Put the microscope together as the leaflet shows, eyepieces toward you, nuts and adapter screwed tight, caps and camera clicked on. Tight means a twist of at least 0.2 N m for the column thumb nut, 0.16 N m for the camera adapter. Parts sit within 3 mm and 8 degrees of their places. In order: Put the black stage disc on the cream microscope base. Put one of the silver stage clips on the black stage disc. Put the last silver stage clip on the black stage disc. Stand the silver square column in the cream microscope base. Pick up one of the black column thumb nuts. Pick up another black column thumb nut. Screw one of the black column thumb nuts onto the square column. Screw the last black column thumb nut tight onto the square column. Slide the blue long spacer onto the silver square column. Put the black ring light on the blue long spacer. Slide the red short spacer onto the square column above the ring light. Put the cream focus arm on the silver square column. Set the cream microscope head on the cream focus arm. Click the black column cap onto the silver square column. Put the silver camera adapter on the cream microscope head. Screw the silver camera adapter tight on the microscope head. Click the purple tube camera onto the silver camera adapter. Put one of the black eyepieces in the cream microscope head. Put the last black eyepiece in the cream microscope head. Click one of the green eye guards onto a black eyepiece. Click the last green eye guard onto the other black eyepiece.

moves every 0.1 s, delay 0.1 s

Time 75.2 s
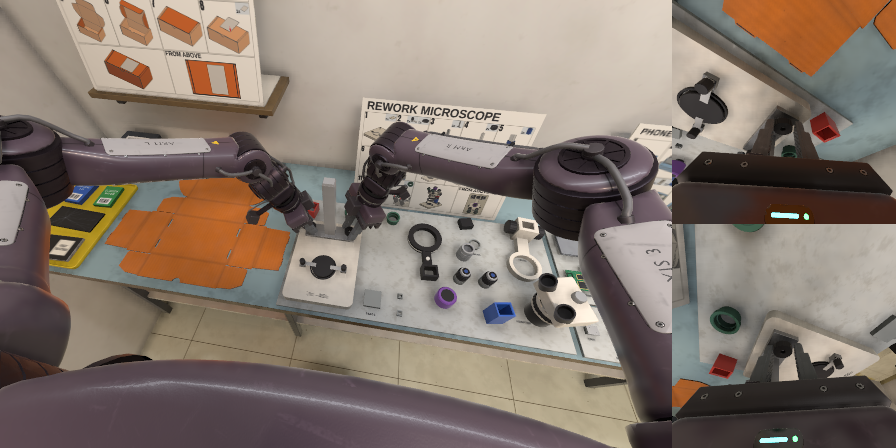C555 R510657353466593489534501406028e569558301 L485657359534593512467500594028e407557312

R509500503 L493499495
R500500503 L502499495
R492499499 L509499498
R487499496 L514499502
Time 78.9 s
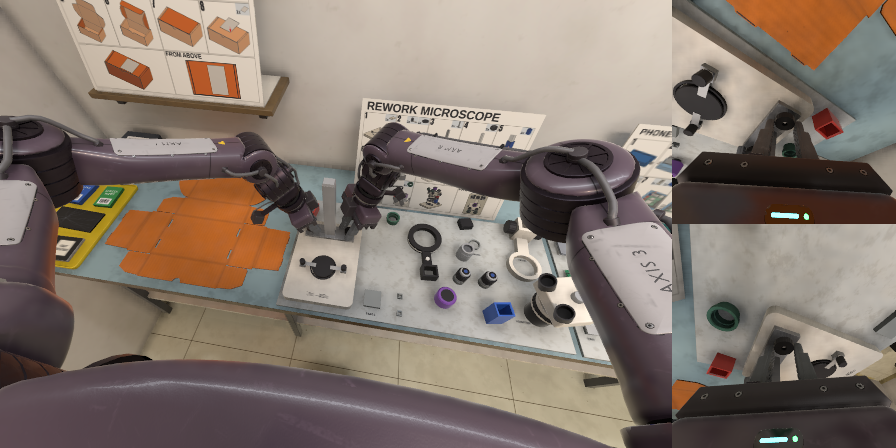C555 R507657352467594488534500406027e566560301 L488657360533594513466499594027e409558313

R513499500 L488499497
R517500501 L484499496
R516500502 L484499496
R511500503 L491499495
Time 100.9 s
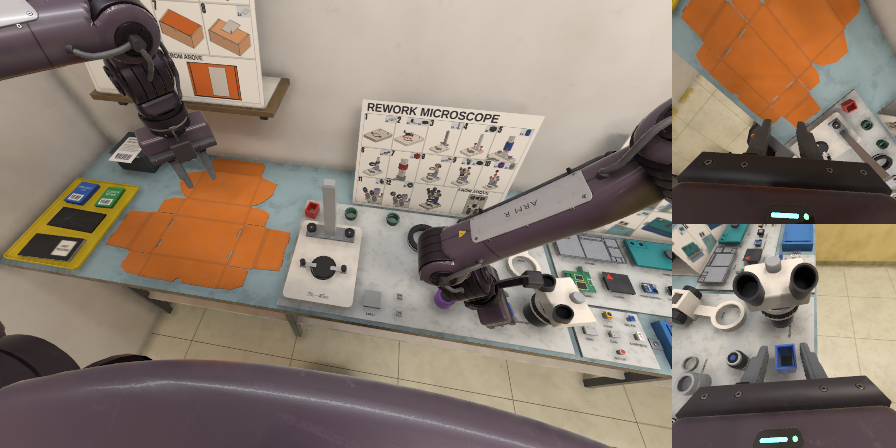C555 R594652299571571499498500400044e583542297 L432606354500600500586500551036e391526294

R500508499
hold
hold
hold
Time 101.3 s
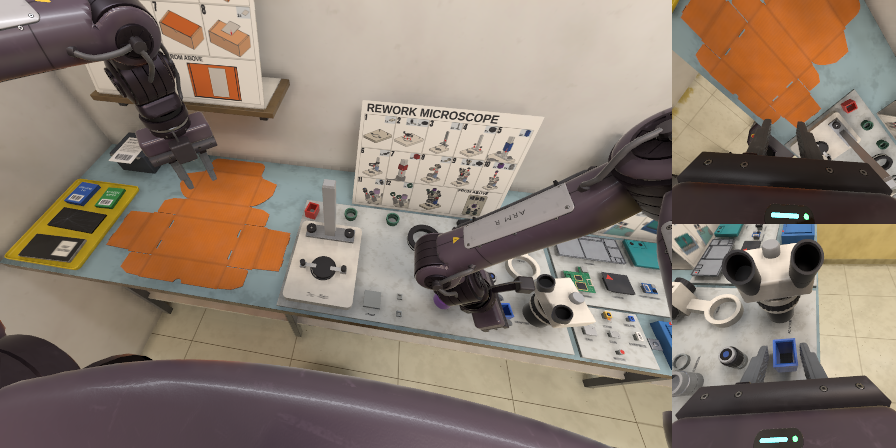C555 R594657299571571499498500400044e583546298 L432607353500600500586500551036e391527294

R501500498500500500475
hold
hold
hold
hold
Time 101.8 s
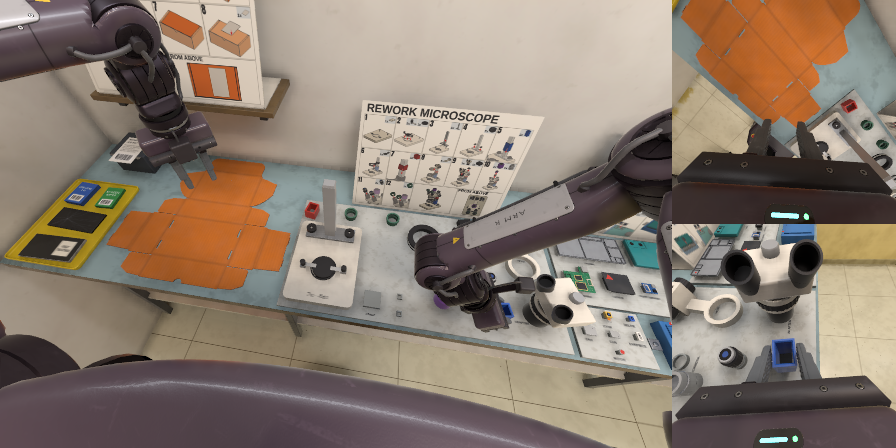C555 R594657299571571499499500400030e583546298 L432607354500600500586500551036e391527294

hold
R500498499
R500492499
R500486500500499501500
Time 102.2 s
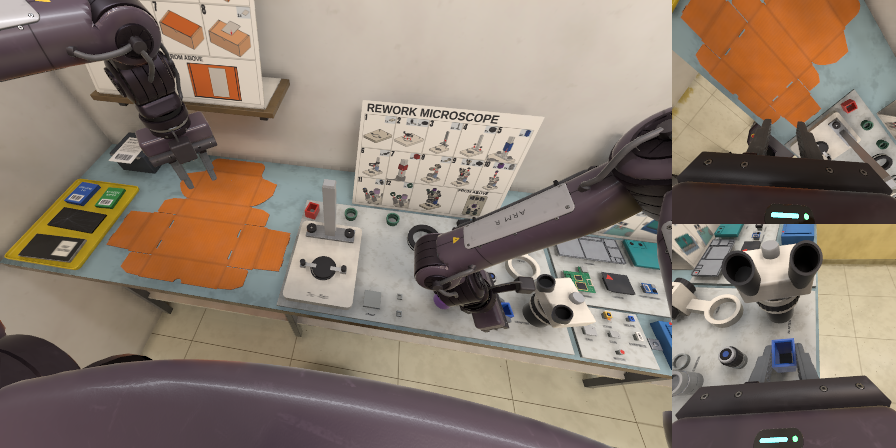C555 R594656299571571499499500400030e583546298 L432607354500600500586500551036e391527294

R495480503497496503500e499476497
R489476506493492506500e500468494
R480476511489486509500e504469491
R472478515485481513500e508470488
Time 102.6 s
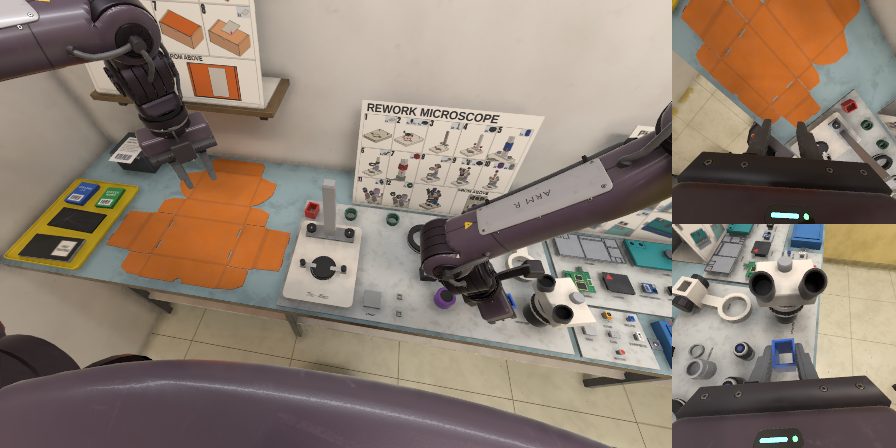C555 R590647302566575500509493401030e584536296 L432606353500600500586500551036e391526294

R467479518484476515500e511473486
R465480520484473516500e516481485
R464480520486471516500
R463480521488470517500
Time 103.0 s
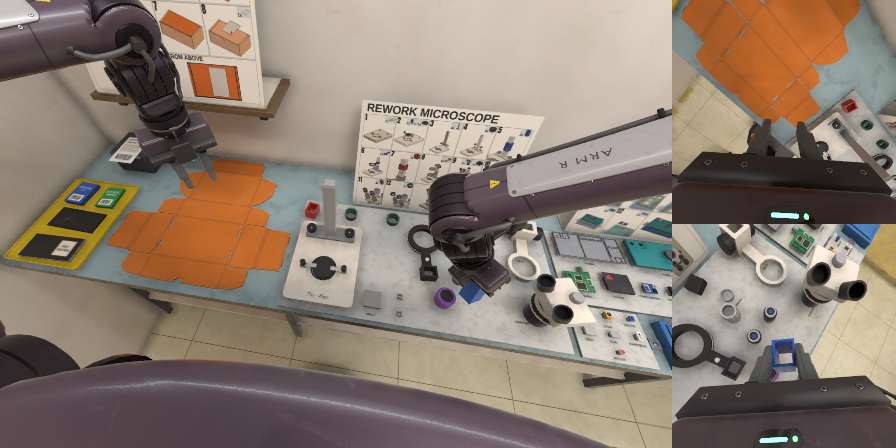C555 R575638311546589502548477416030e589524290 L432607354500600500586500551036e391527294

R463479521489468516500
R463479521491468516500
R463479520494468516500
R463479520496467516500e514506494
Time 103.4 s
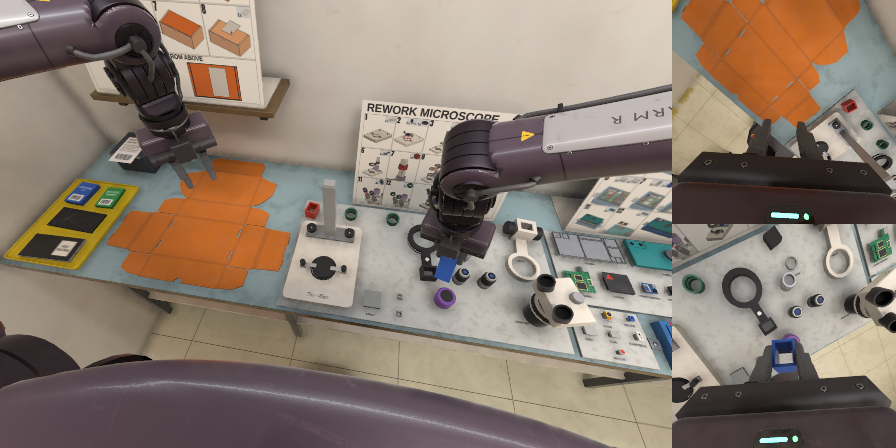C555 R558628321521598504586484453030e593518284 L432606354500600500586500551036e391527294

R463478520498467516500e513509496
R463479520500467515500
R462478521503466515500
R462477520505467515500
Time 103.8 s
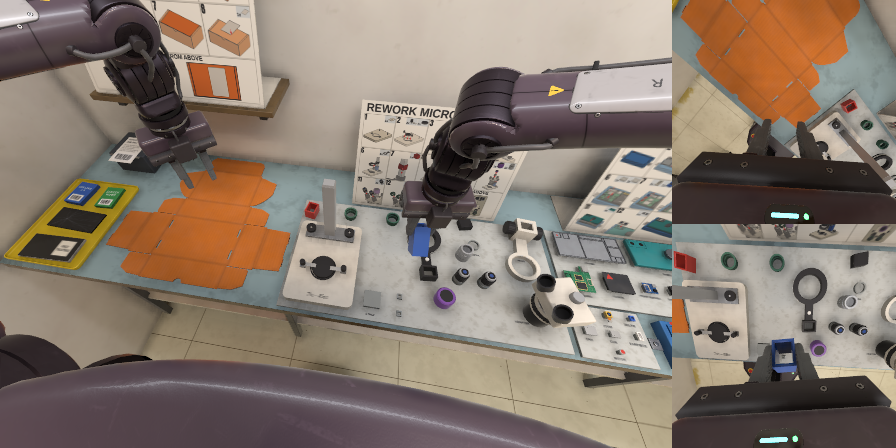C555 R541619331495600507600505502030e597519281 L432606354500600500586500551036e391526294

R463477520507467515500
R463477520509467515500
R463476520512468515500e496500503
R463476520514469515500
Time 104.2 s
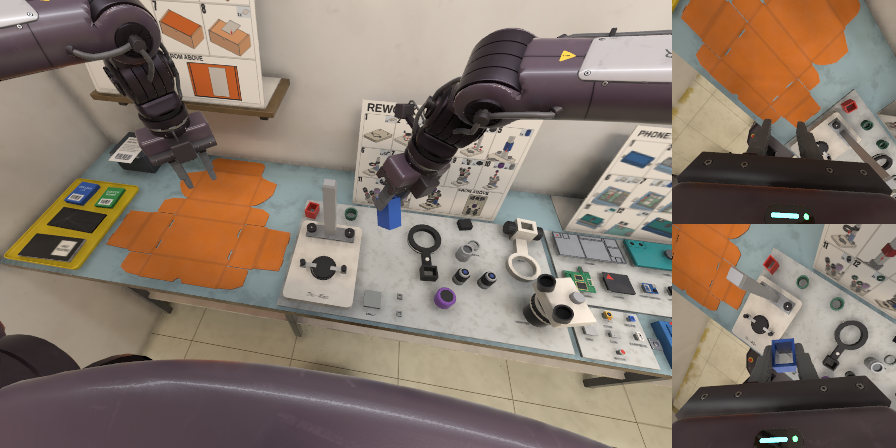C555 R524609340468594509582523552030e597519281 L432606354500600500586500551036e391526294

R464476520516470514500
R465477519517472514500
R467479517517475513500
R471482515516479511500
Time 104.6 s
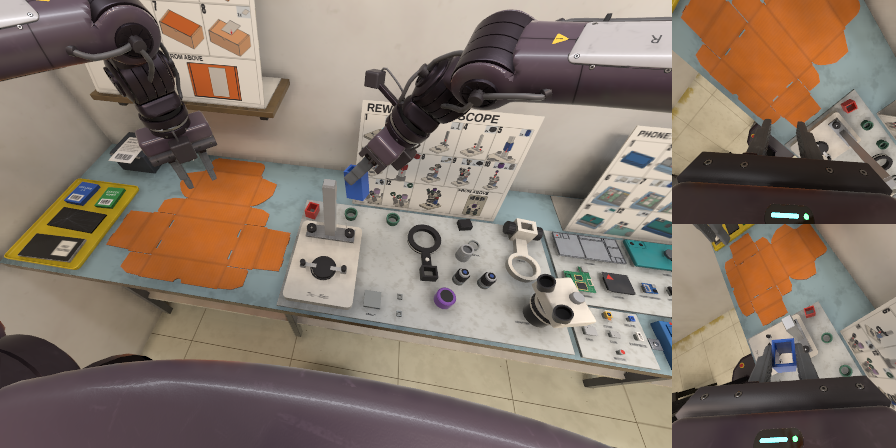C555 R508598350445583511545518587030e595520283 L432606353500600500586500551036e391526293

R476488513515483509500
R481493510512486508500
R488501506508491506500
R494506503505496503500
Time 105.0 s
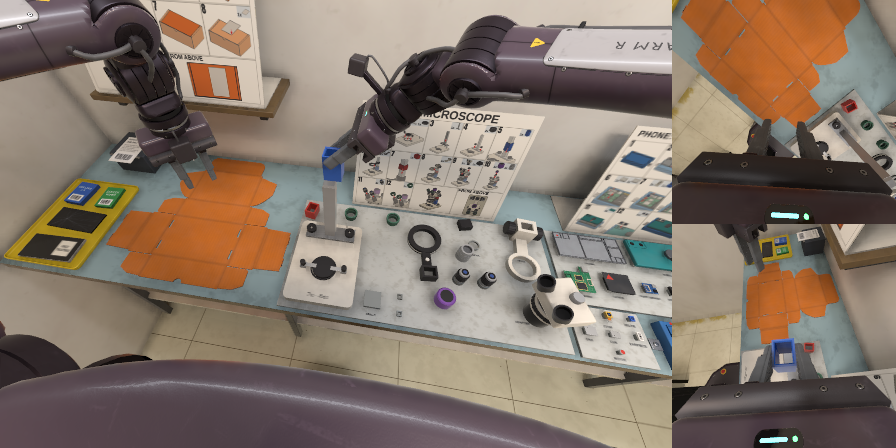C555 R498594355433574512522505597030e592523287 L432606353500600500586500551036e391527293

R498505500503498502500
hold
hold
R501499499
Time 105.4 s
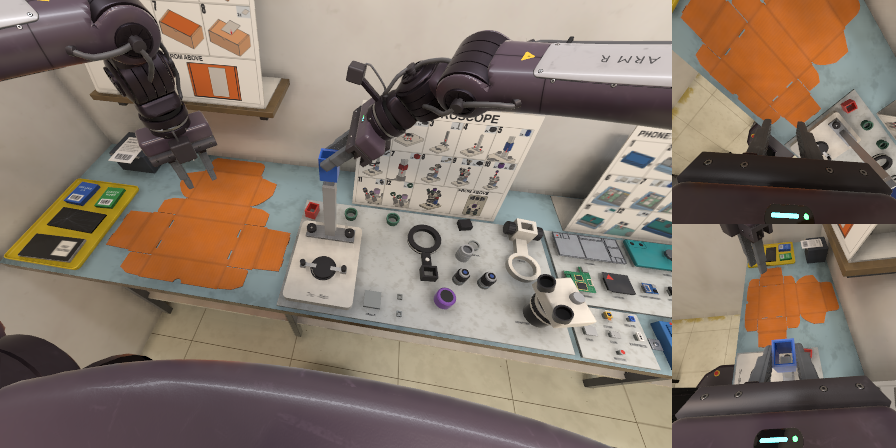C555 R496596357430571512517500598030e592525288 L432606353500600500586500551036e391526293

hold
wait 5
R501498498
hold
hold
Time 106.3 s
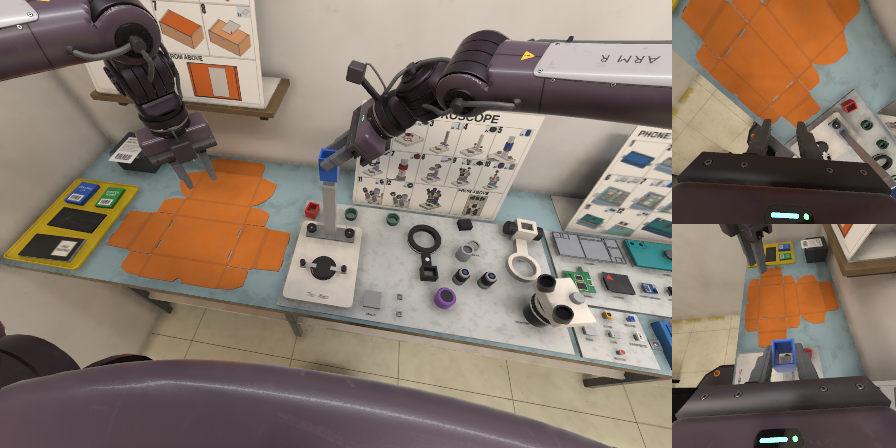C555 R496596357430571512518500598030e592525288 L432606353500600500586500551036e391526293

R501499498
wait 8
R501505498500501500500
R500510498
R500509498
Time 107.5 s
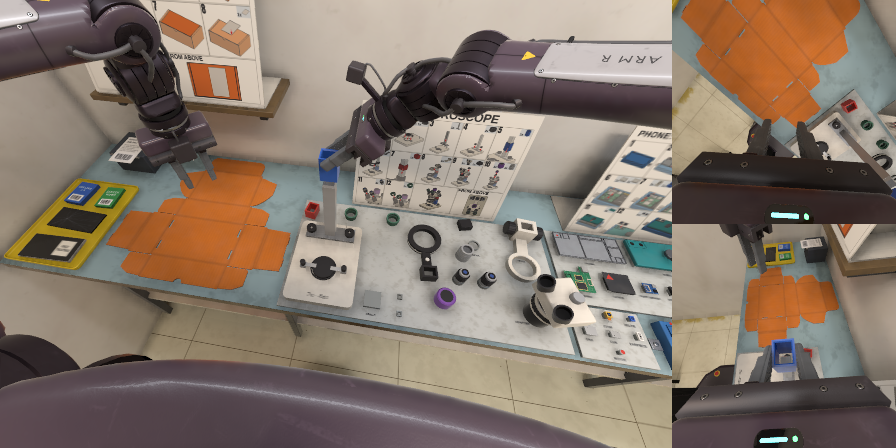C555 R496597356430571512518500598030e592526288 L432606353500600500586500551036e391526293

R501506499
R502505499
R501505499
R501506498
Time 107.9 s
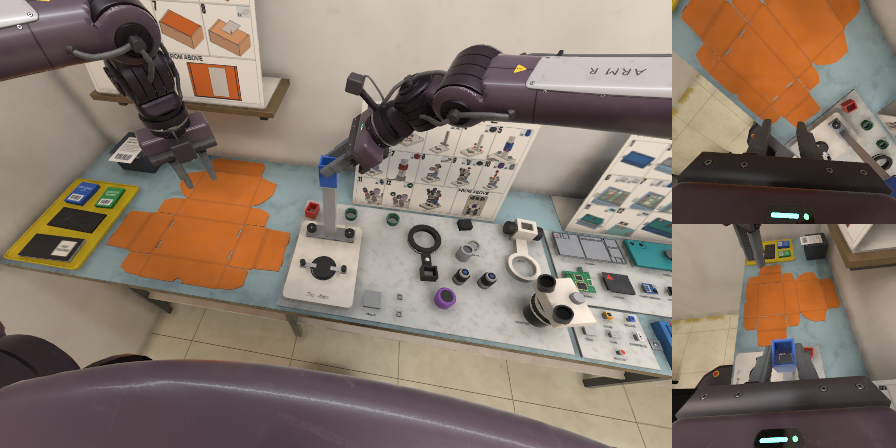C555 R496601356430571513518500598030e592527289 L432606353500600500586500551036e391526293

R501507498
R501510499
R501513499
R501520499
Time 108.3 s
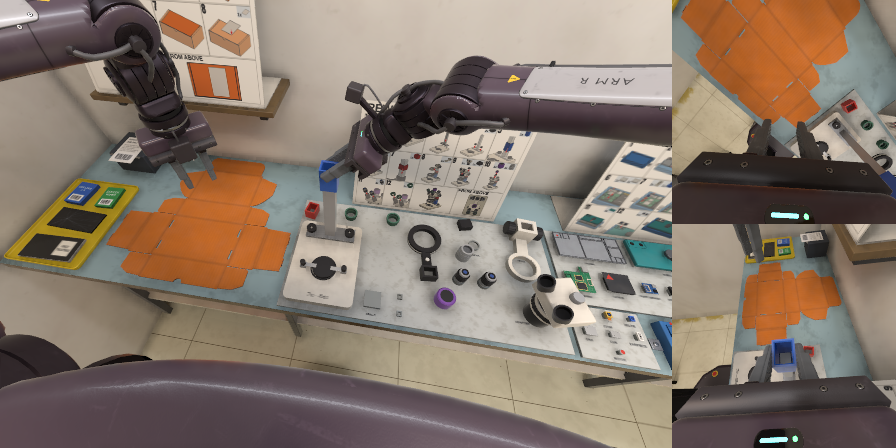C555 R496604356430571513518500598030e592529290 L432606353500600500586500551036e391526293

R501526498e494512507
R501529498e493512507
R501529499e494515507
R501529499
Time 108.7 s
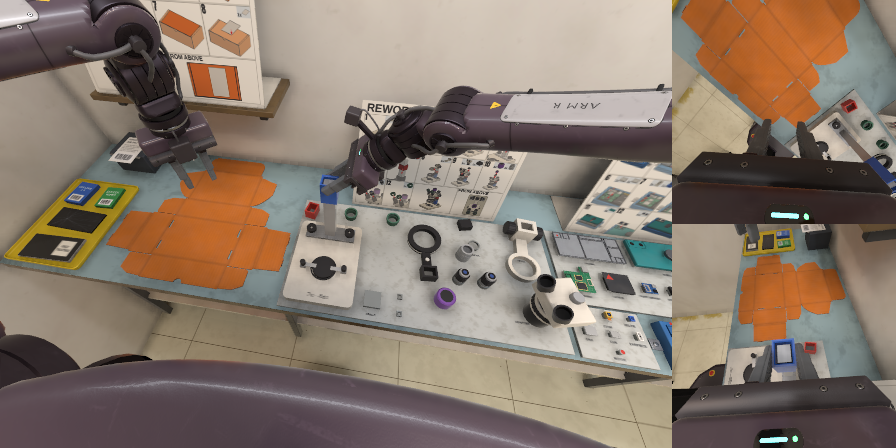C555 R496614356430571513518500598030e590534292 L432606353500600500586500551036e391527293

R501528498
R501528499
R501529499
R501529499
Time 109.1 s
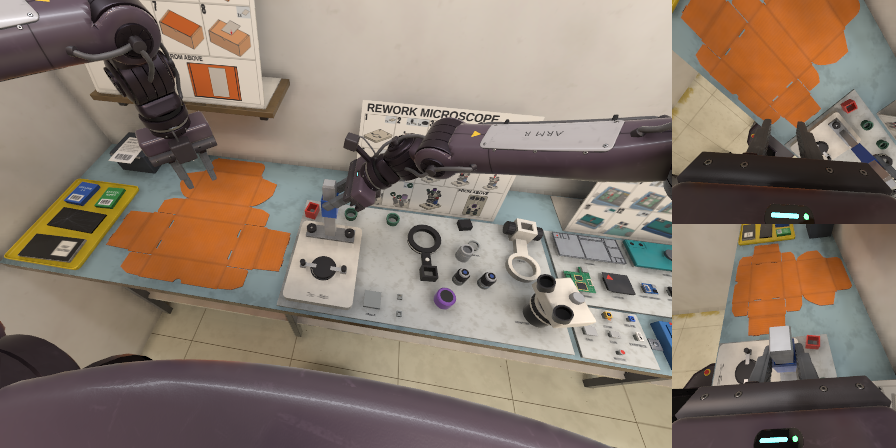C555 R496629356430571513518501598030e588542295 L432607353500600500586500551036e391527293

R501529498
R502529498
R501527499
R501520499
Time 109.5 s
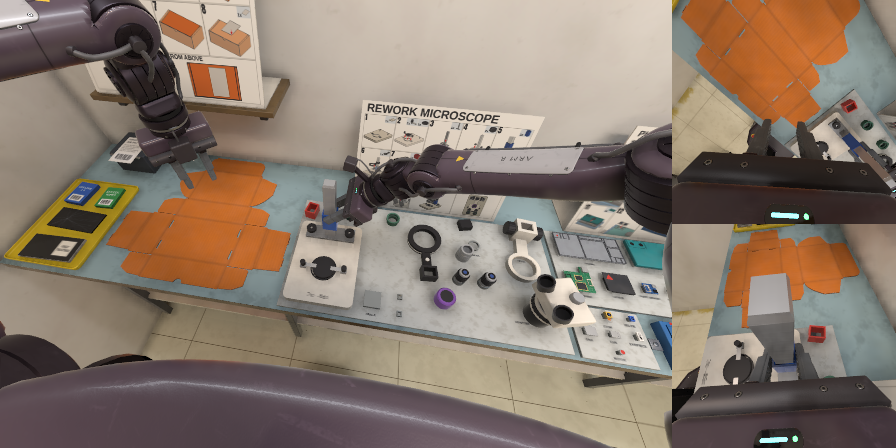C555 R496642356430571513518500598030e586550296 L432607353500600500586500551036e391527293

R501512498
R501507498e499512500
R501505499e499511500
Re498507501
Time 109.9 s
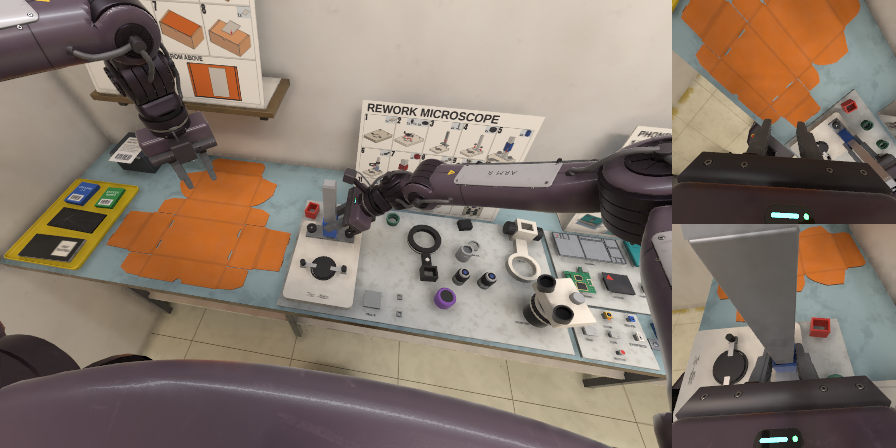C555 R496650356430571513518500598030e585556297 L432607353500600500586500551036e391527293

hold
hold
hold
R501501499500500499514
R501501499500500499510
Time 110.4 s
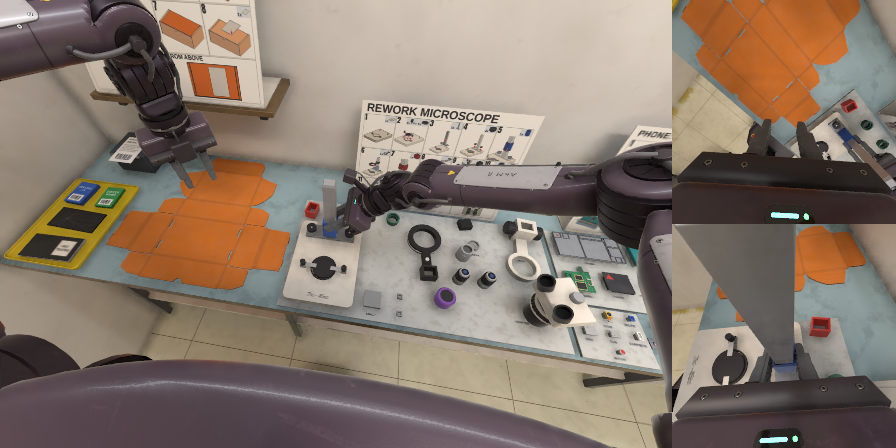C555 R496650356430571512518501598030e585557297 L432606354500600500586500551036e391526294

hold
hold
R502501499500501500500
hold
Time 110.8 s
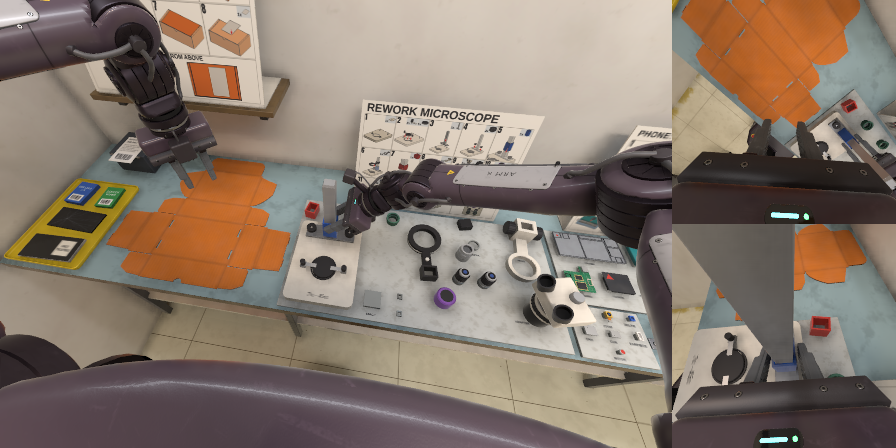C555 R496650356431571512518501598038e585557297 L432606354500600500586500551036e391526294

R504495498
R510489497
R518482495498502500500
R527477493494505500500
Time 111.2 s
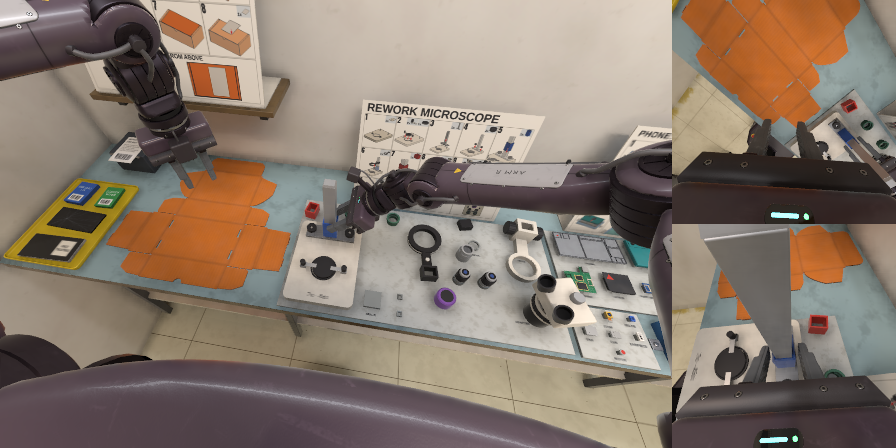C555 R498648356431571513519501598040e587555296 L432606353500600500586500551036e391526293

R530480493486513499500
R527490493476523498500
R522498494471530497500
R519502493469532497500
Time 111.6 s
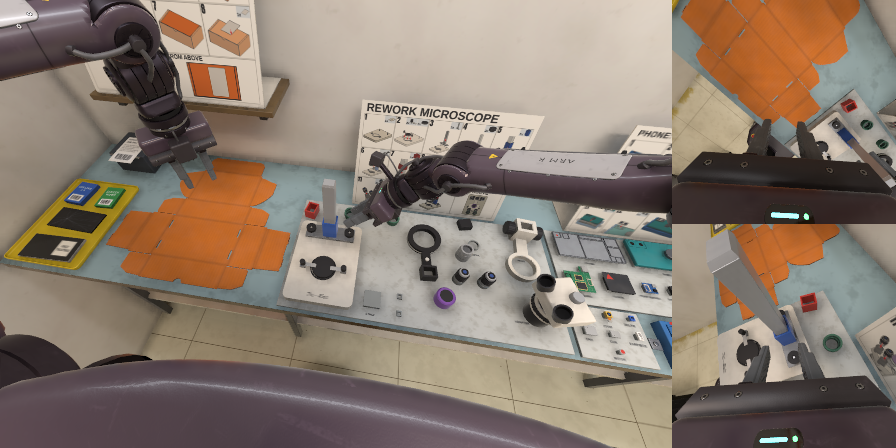C555 R511641353435575511545526586040e596550291 L432606353500600500586500551036e390526294

R518503493470533497500
R518504494472534496500
R518504493473535495500
R519504493473536495500e500503500
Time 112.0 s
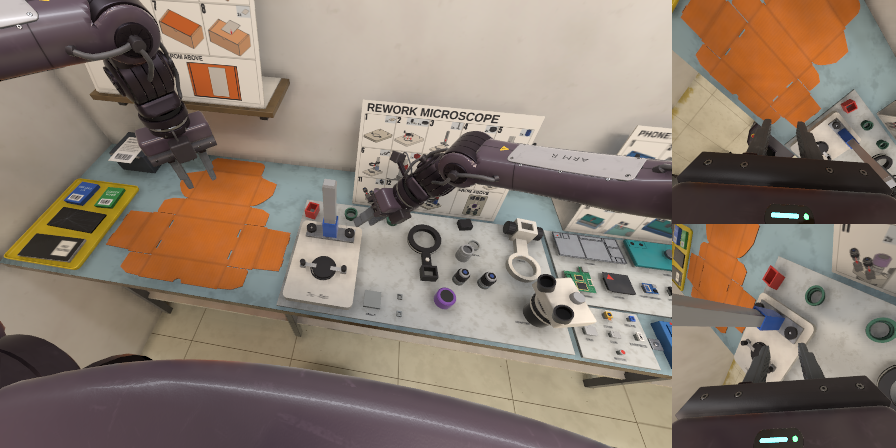C555 R519643350444582507579551534040e599552289 L432606353500600500586500551036e391526293

R518503494474536494500
R518503494476536494500
R518504493477537494500
R519504493477538493500
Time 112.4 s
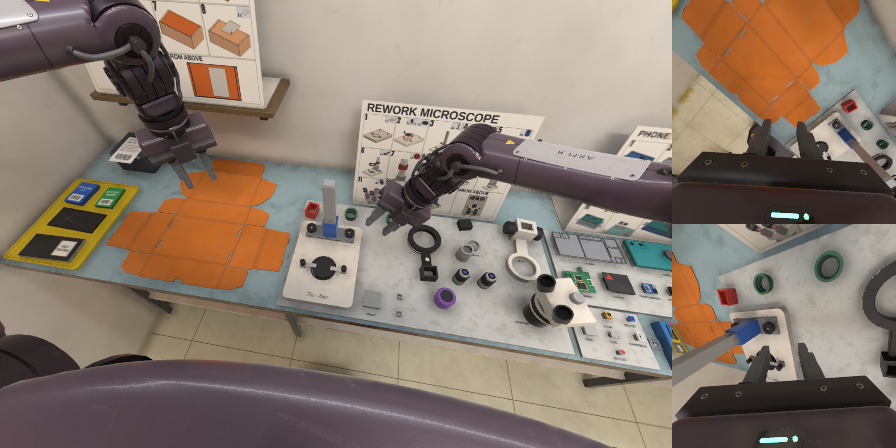C555 R527645348453588502583545466040e600554288 L432607353500600500586500551036e391527293

R518503493478539493500
R518503493480539492500
R519503494481539492500e497503502
R518503493482540491500
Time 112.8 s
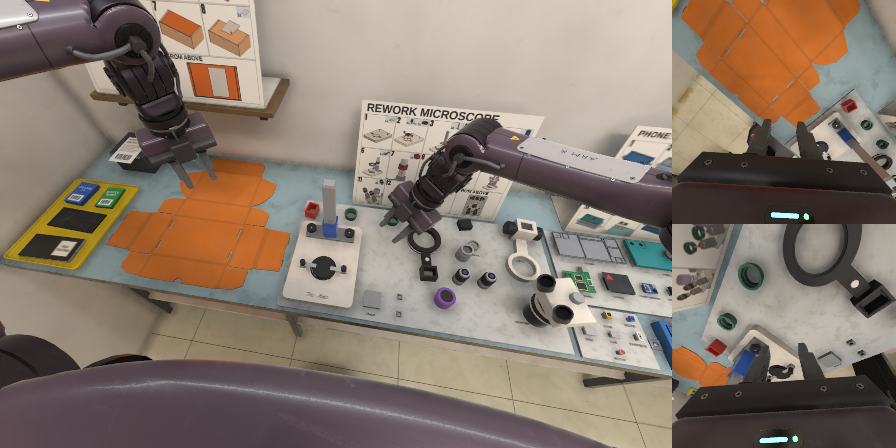C555 R535646345463593498548517414040e600557288 L432607353500600500586500551036e391527293

R518503493483541491500
R518503493484541490500
R519503494485541490500
R518503494487541490500e495497505
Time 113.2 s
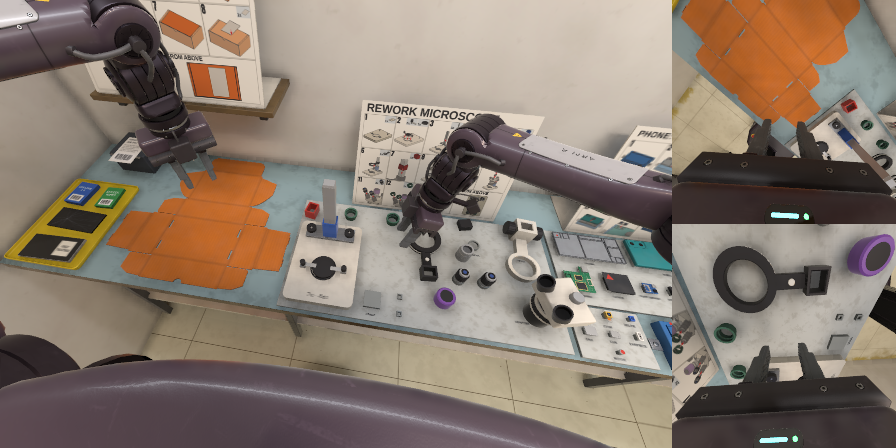C555 R543648343473596493487489401040e600559288 L432606353500600500586500551036e391527293

R519503493488541489500e495491505
R518502493489542488500e494491505
R518503493490542488500e493490506
R518503494491541488500e491489507
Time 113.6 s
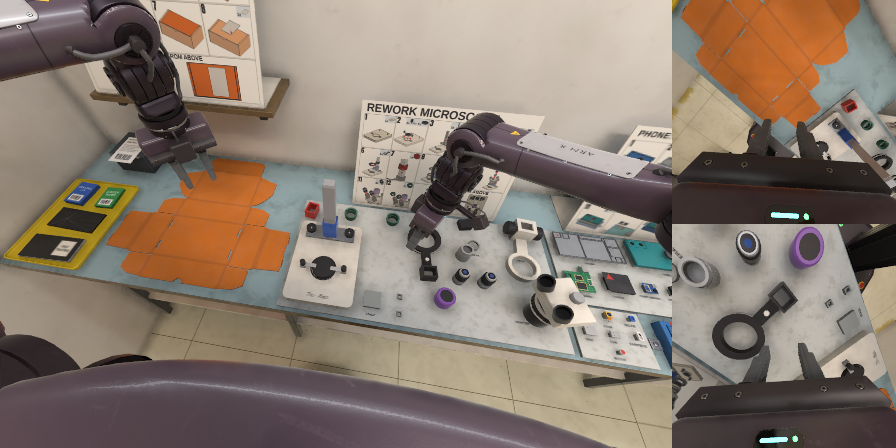C555 R551649340484598489429481433040e599556289 L432606353500600500586500551036e391526293

R517503494493539488500e492490507
R516504494495536489500e494493505
R514505495496531490500e493497505
R511507495497525492500e493499505
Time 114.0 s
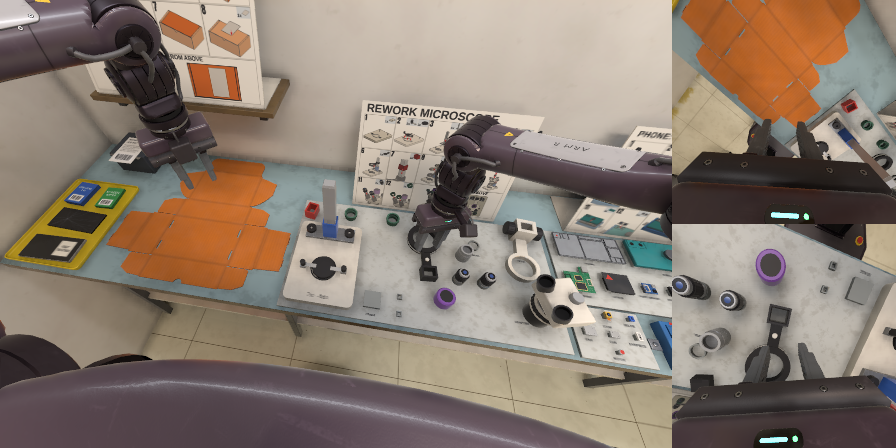C555 R557651338493599485403490479040e597552290 L432607353500600500586500551036e391527293

R508510496498518494500e493504504
R505511498499511496500
R503510497500505498500
R501504498
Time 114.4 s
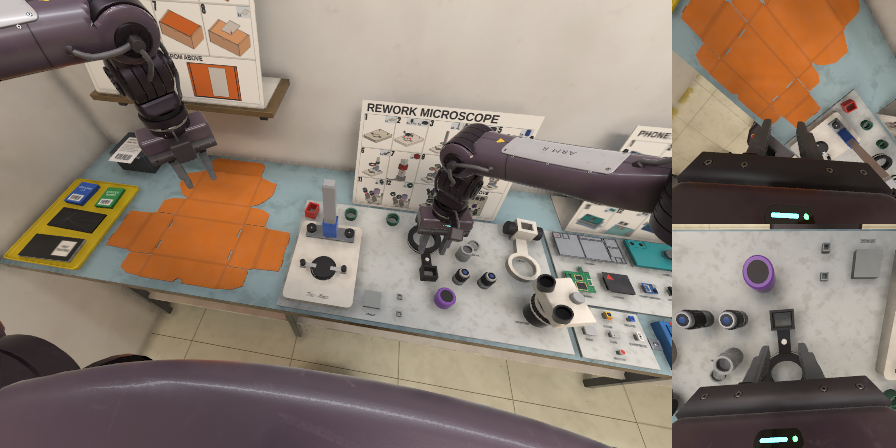C555 R561656337498598483400500510040e595553291 L432606353500600500586500551036e391526293

R501500499500500500500
hold
hold
R500505499
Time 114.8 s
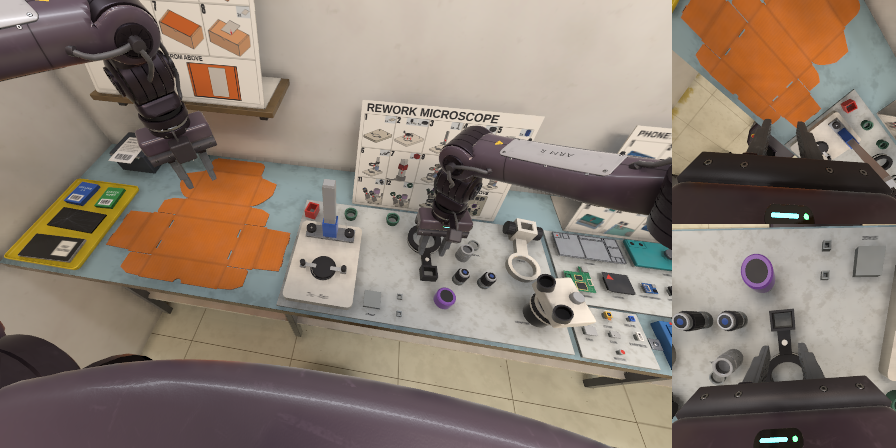C555 R561656337498599483400500510040e595554291 L432606353500600500586500551036e391527293

R500510499
R501516498
R501520498
R501517499
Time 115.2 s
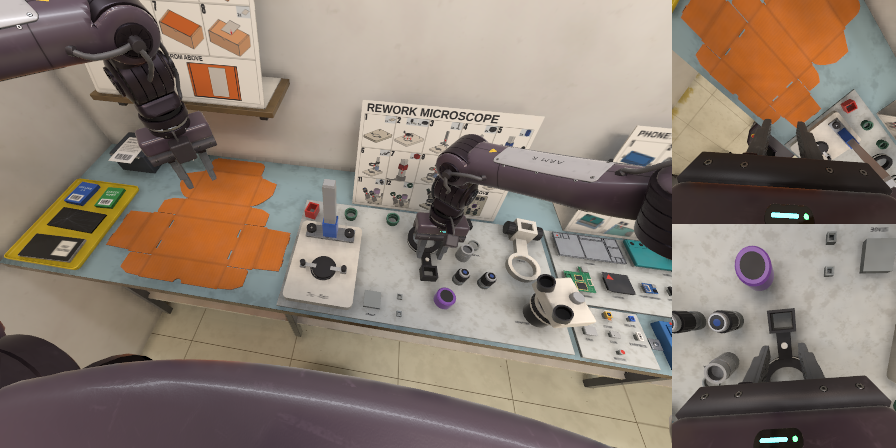C555 R561662337498598483400500510040e594556292 L432606353500600500586500551036e391527293

R500510499
R500504499
hold
hold
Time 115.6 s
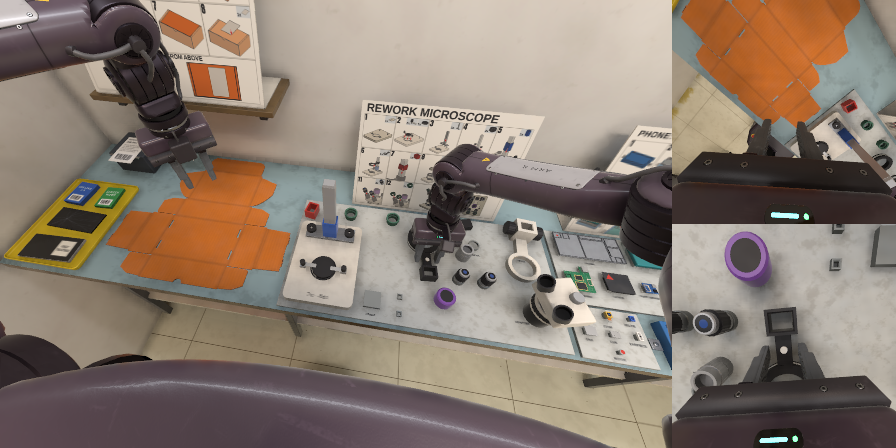C555 R561666337498598483400500510040e593560292 L432606353500600500586500551036e391527293

R501500498500500500470
hold
hold
hold
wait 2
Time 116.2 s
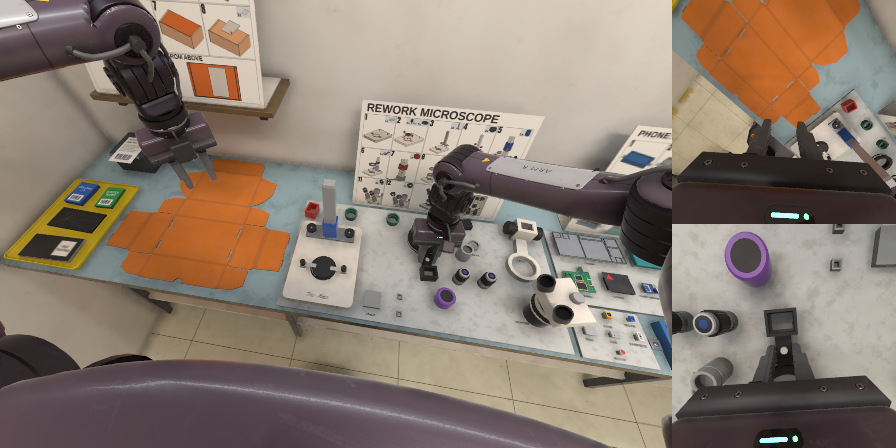C555 R561667337498598483400500510022e593560292 L432606353500600500586500551036e391527293

R501498499
R501492499
R500484499500499500500
R496476499501494501500
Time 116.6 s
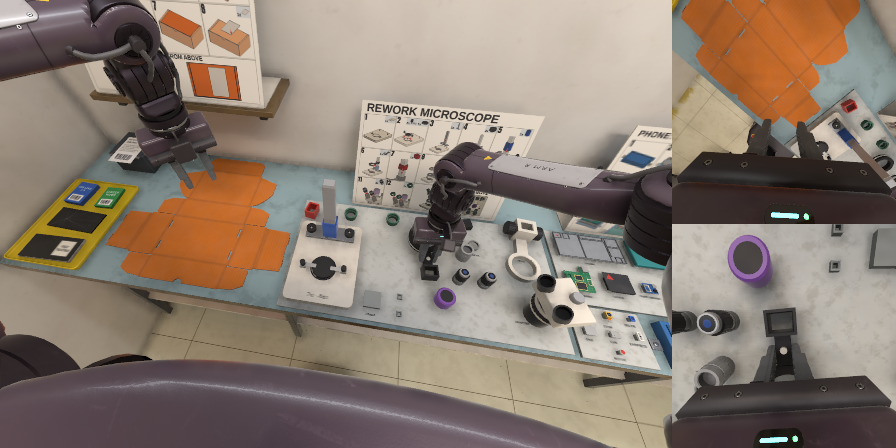C555 R561664337499598483400500510021e593559292 L432606353500600500586500551036e391527293

R491470500502487502500e500480501
R486467501503477503500e497475503
R481465501504469504500
R477464502504463505500
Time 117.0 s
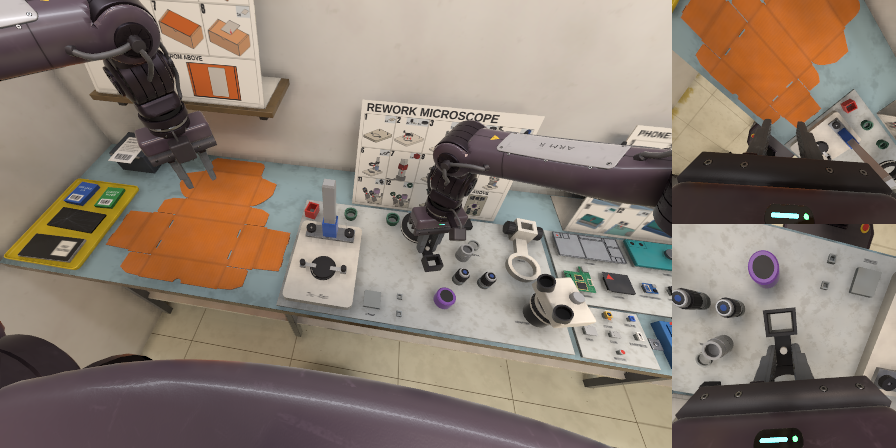C555 R556651338499599486402497482021e594550292 L432606353500600500586500551036e390527293

R475463502504460504500
R474463502505459503500
R474463502505458503500e485471502
R474463502504458502500e483470501
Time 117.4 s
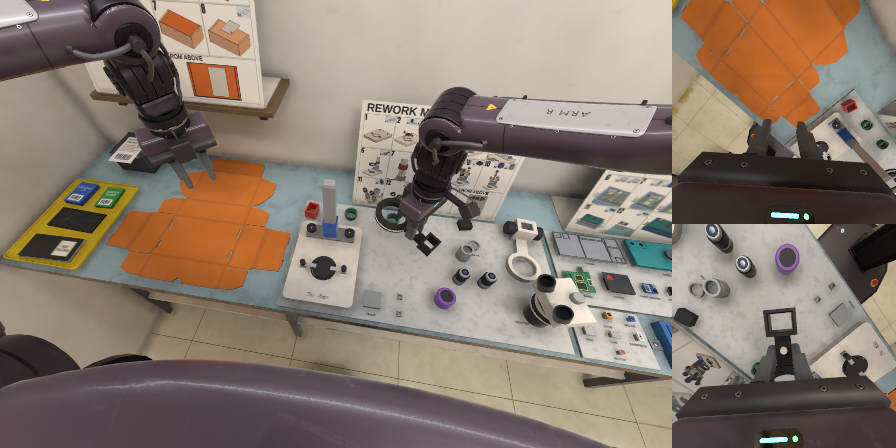C555 R546637339500600492425495434021e591539292 L432606353500600500586500551036e391526293

R474463502504459502500e483473500
R474464502504459501500e482474499
R474464502505458500500e480474498
R474464502505458499500e478474497
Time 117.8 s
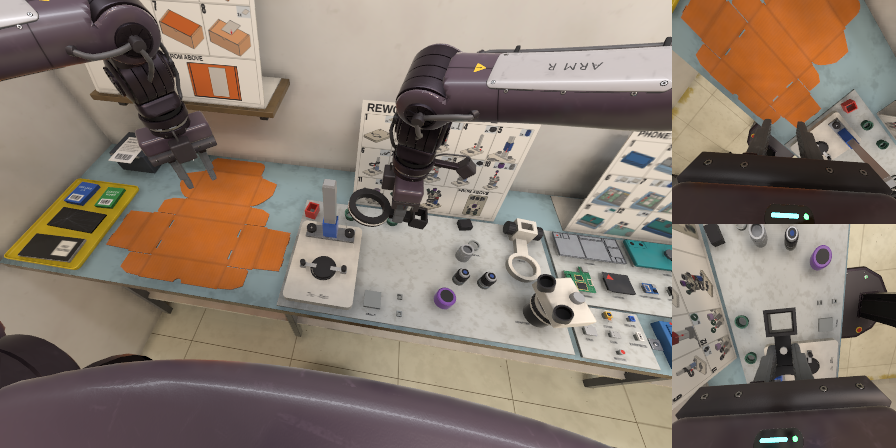C555 R533619341501600500489500401021e584526292 L432606353500600500586500551036e391526293

R473465502504458498500e476475496
R471469502504458498500e473477496
R468474503504458497500
R465481503504458496500
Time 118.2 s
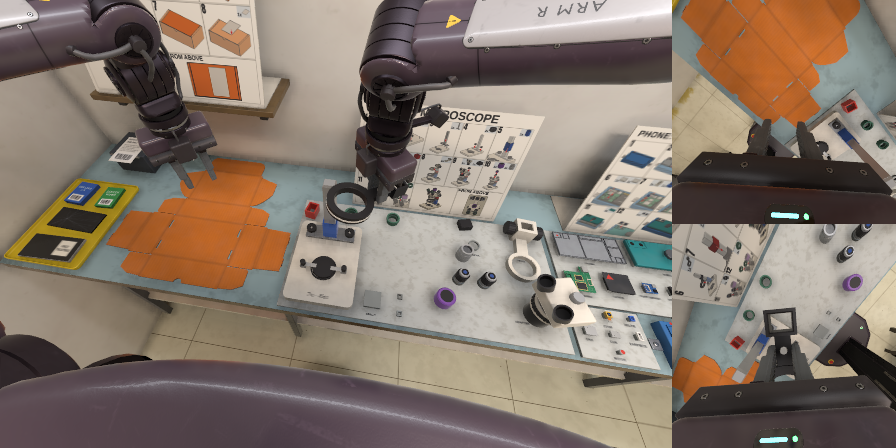C555 R520605343502600507552505415021e574514290 L432606353500600500586500551036e391526293

R462487503504459496500
R463493503504462495500
R467498502503467495500
R475503501502475497500
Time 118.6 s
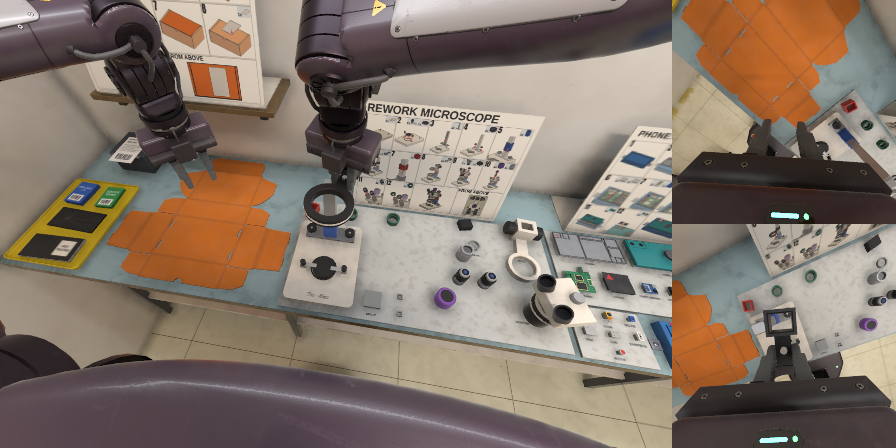C555 R503600345504599514592502460021e560508289 L433606353500600500586500551036e391526294

R483507501502483498500
R492511500501491499500e487504502
R498512499
R501507498
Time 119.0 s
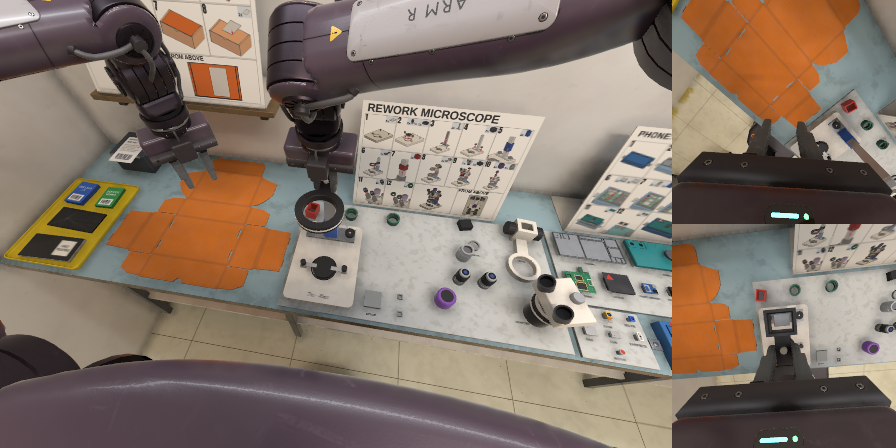C555 R497604346503599516598500482021e551509289 L433606353500600500586500551036e391526294

hold
hold
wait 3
R501500499
hold
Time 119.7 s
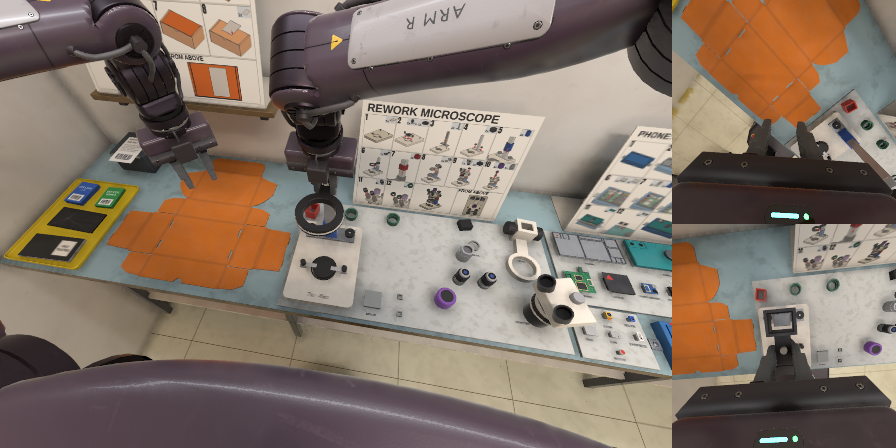C555 R496606346503599516598500482021e551510290 L433607353500600500586500551036e391526294

hold
hold
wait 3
R501504499501500500500
R501509499
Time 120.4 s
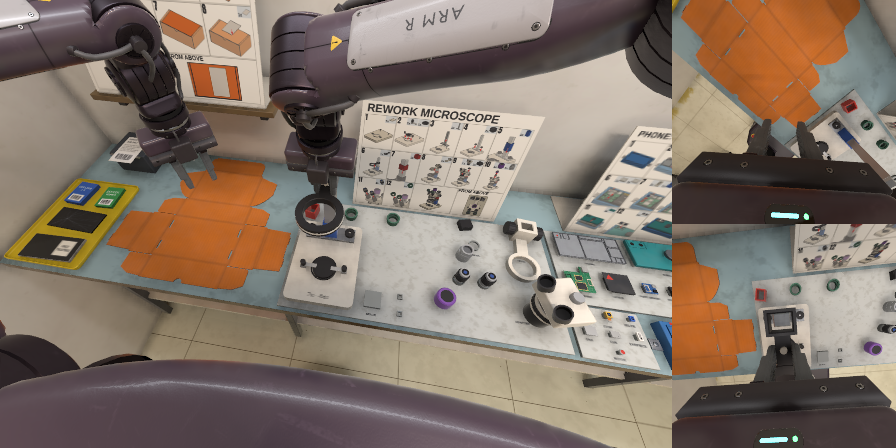C555 R496606346503599517598500482021e551510290 L433607353500600500586500551036e391526294

R501509498
R501506499
R501505499
R501505498
